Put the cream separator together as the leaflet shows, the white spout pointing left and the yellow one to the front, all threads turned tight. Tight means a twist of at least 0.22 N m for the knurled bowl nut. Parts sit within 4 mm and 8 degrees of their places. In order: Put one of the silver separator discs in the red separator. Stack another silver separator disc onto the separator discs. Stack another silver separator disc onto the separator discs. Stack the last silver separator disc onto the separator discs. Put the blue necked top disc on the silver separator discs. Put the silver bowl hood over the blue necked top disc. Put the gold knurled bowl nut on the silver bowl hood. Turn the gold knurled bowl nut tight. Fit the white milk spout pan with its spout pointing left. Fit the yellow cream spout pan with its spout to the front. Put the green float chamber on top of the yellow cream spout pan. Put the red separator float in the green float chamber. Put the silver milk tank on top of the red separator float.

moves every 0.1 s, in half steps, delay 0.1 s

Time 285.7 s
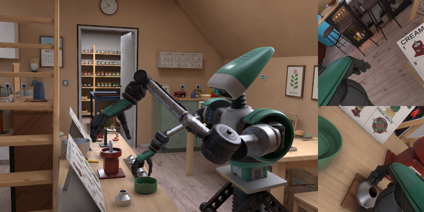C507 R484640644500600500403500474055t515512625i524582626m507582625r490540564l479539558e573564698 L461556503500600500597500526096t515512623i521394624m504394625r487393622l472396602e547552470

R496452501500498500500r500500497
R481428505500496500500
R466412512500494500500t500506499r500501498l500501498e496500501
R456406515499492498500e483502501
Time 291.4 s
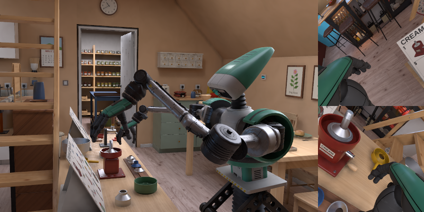C507 R457613705500600500405500470069t515505624i524589626m507588626r490540566l478539559e561560697 L461556503500600500597500526096t515512623i521394624m504394625r487393622l472396602e547552470

R523556558503506500500
R517538538502506499500
R509518518
R502504506
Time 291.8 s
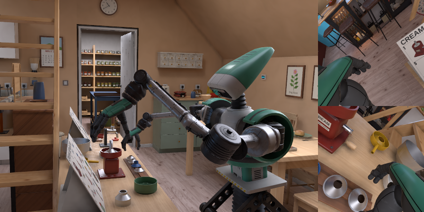C507 R462626718500600500404500474069t515505624i524589626m507588626r490541566l479539560e561561697 L461556503500600500597500526096t515512623i521394624m504394625r487393622l472396602e547552470

hold
hold
R494518499
R492536499
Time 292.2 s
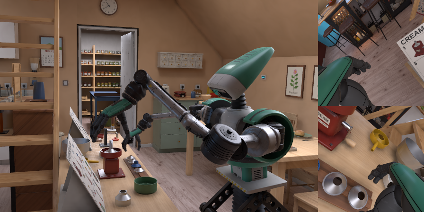C507 R462627718500600500403500474069t515505624i524589626m507588626r490541566l479539560e561561697 L461556503500600500597500526096t515512623i521394624m504394625r487393622l472396602e547552470

R492548499
R493550501
R496544501
R498534501
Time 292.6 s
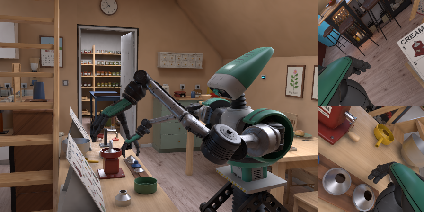C507 R460637718500600500403500474069t515505624i524589626m507588626r490541566l479539560e556561696 L461556503500600500597500526096t515512623i521394624m504394625r487393622l472396602e547552470

R500518500
hold
hold
Rt500503500i500498500m500497500
R500500500t500505500i500493500m500495500
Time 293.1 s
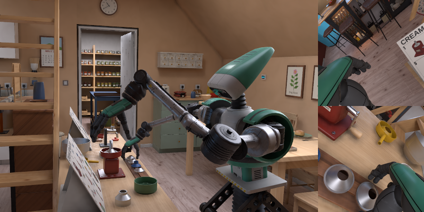C507 R461641718500600500403500474069t515505624i524589626m507588626r490541566l479539560e553561695 L461556503500600500597500526096t515512623i521394624m504394625r487393622l472396602e547552470

Rt500505500i500496500m500495500
Rt500505500i500496500m500495500
Rt500505500i500496500m500496500
Rt500502500i500499500m500499500
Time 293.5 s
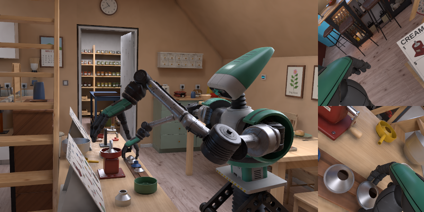C507 R460641718500600500403500474057t516510624i524583626m507582626r490541566l479539560e553561695 L461556503500600500597500526096t515512623i521394624m504394625r487393622l472396602e547552470

Rt500505500i500498500m500497499r500500498l500500498
Rr500500497
R500494500t500506500i500497500m500496500r500500497l500500497
R502476499m500496500r500500497
R499454493t500506500r500500497l501500498
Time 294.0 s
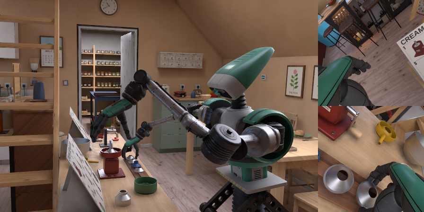C507 R460640718500600500403500474054t516512625i524581626m507581626r490540563l479539557e553561696 L461556503500600500597500526096t515512623i521394624m504394625r487393622l472396602e547552470

R494432477498496501500r500500497l501501498
R486418460500494500500r500501498l500501498
R481414446500494500500
R479416441500494500500
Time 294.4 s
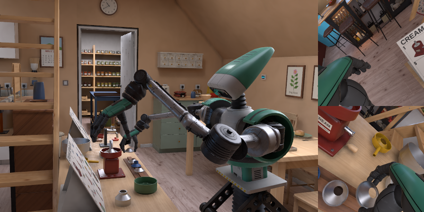C507 R458625712500600500404500472054t515512625i524581626m507581626r490541560l479540555e558560697 L461556503500600500597500526096t515512623i521394624m504394625r487393622l472396602e547552470

R476420435499492498500
R474422431499494498500
R473424427498494501500
R475428426498494501500
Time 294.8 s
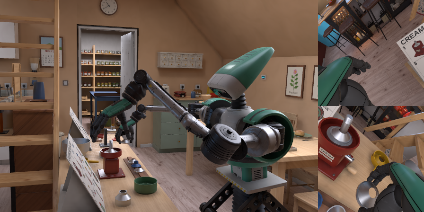C507 R453607698500600500406500467054t515512625i524581626m507581626r490541560l479540554e558559697 L461556503500600500597500526096t515512623i521394624m504394625r487393622l472396602e547552470

R472432423499494498500
R471438418499494498500
R467446414500494500500
R467456409500492500500
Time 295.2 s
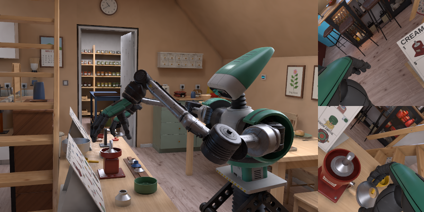C507 R447593682500600500407500463054t515512625i524581626m507581626r490541560l479540554e552557695 L461556503500600500597500526096t515512623i521394624m504394625r487393622l472396602e547552470

R465476408500492500500
R468498411498494501500
R475516430498496501500
R485522456
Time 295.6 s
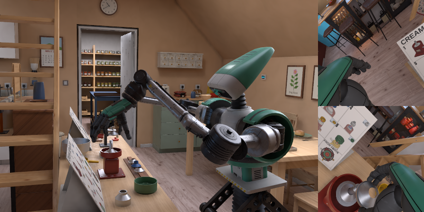C507 R440590663500600500409500459054t516512625i524581626m507581626r490541560l479540554e543554692 L461556503500600500597500526096t515512623i521394624m504394625r487393622l472396602e547552470

R494516479
R498504494
hold
hold
R502518503
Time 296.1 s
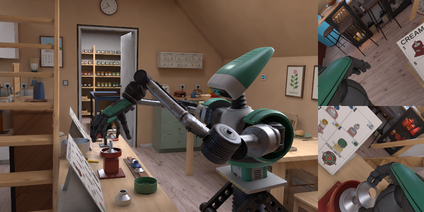C507 R438593659500600500409500458054t516512625i524581626m507581626r490541560l479540554e540554691 L461556503500600500597500526096t515512623i521394624m504394625r487393622l472396602e547552470

R502536506
R501548504
R500548503
R500550500
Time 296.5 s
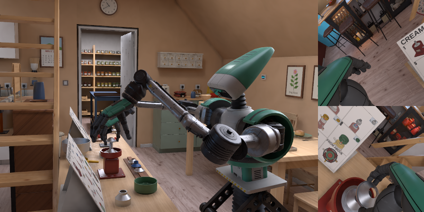C507 R438599659500600500409500458054t515512625i524581626m507581626r490541560l479540554e541555691 L461556503500600500597500526096t515512623i521394624m504394625r487393622l472396602e547552470

R500548500
R500540500
R500530500
R500516500
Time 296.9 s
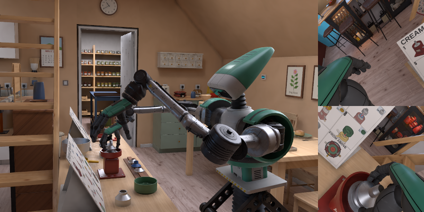C507 R438609659500600500409500458054t516512625i524581626m507581626r490541560l479540554e541556691 L461556503500600500597500526096t515512623i521394624m504394625r487393622l472396602e547552470

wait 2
Rt500505500m500498500r500500499l500500499
Rt500502500i500499500m500499500
R500496500t500499500i500501500m500501500r500500501l500500501
R500492500t500499500i500502500m500501500r500500501l500500501
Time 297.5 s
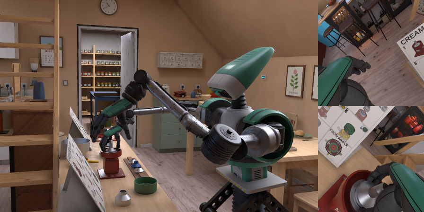C507 R438611659500600500409500458054t516511625i524581626m507581626r490541559l478540554e541556691 L461556503500600500597500526096t515512623i521394624m504394625r487393622l472396602e547552470

R502472499t500498500i500502500m500502500
R503448500t500497500i500503500m500503500
R504422499t500494500i500506500m500507500r500500501l500500501
R510408500500502500500t500496500r500500502l500500502
